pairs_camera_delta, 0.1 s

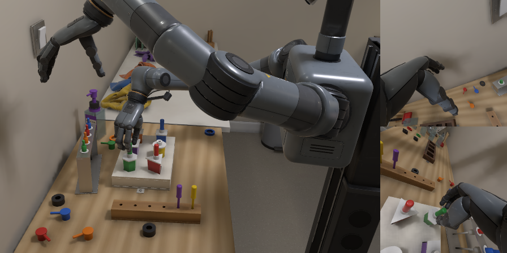R -193 57 1200, -10 89 45, -41 38 -83, 29, tips 16 24 123, 26 69 125, 6 70 124, -13 40 66. L -265 -124 846, -6 88 47, 98 -4 21, 96, tips 17 13 122, 29 -106 123, 6 -107 125, -18 -107 121. Base. Camera 764, 6 -88 -47

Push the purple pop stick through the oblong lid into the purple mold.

R: position x=+6 y=-22 z=-17 rotation rx=+0.0 ry=-0.6 rz=-0.9 grip=+1 thumb thumb_x=+0 thumb_y=-1 thumb_z=+0 index index_x=+0 index_y=+0 index_z=+0 middle middle_x=+0 middle_y=+0 middle_z=+0 ring ring_x=+0 ring_y=+0 ring_z=+0 | L: position x=+0 y=+0 z=+0 | base forward=+0 left=+0 turn_left=+0.0
